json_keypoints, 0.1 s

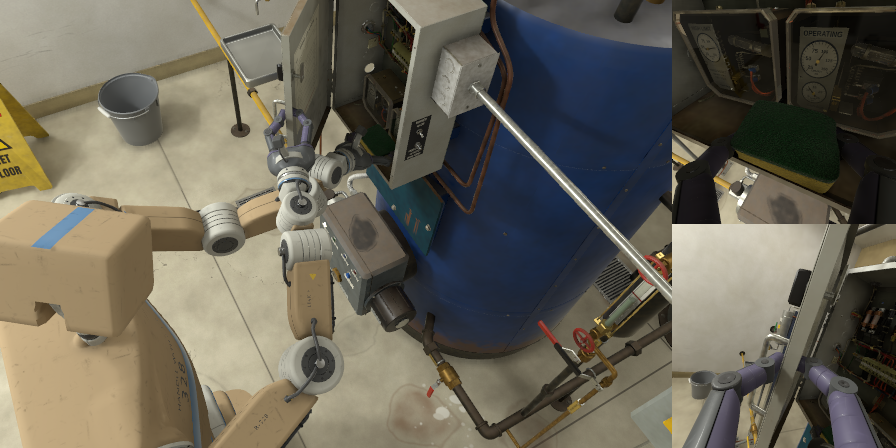R 479 295 683, 36 93 7, 90 -37 25, 0, tips 0 -6 145, 0 10 146. L 734 328 437, 83 37 -41, 41 -91 0, 82, tips 0 53 146, 0 -45 147. Camera 155 -467 1512, 29 48 -83, 88 -47 3
{"right": {"points": [436.1, 183.2, 674.6, 470.5, 298.5, 680.3, 488.4, 291.2, 685.4], "thumb": [0.0, -5.6, 145.0], "index": [0.0, 10.4, 146.0]}, "left": {"points": [633.4, 283.2, 485.9, 754.3, 281.5, 437.3, 712.9, 374.3, 437.3], "thumb": [0.0, 53.2, 145.9], "index": [0.0, -45.1, 146.6]}}

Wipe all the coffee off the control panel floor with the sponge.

{"right": {"points": [436.3, 182.5, 674.6, 470.0, 298.0, 680.0, 487.9, 290.8, 685.2], "thumb": [0.0, 12.7, 133.6], "index": [0.0, -18.8, 129.4]}, "left": {"points": [632.7, 272.2, 485.7, 750.4, 277.7, 437.0, 715.3, 356.2, 437.1], "thumb": [0.0, 48.7, 145.8], "index": [0.0, -39.3, 146.6]}}
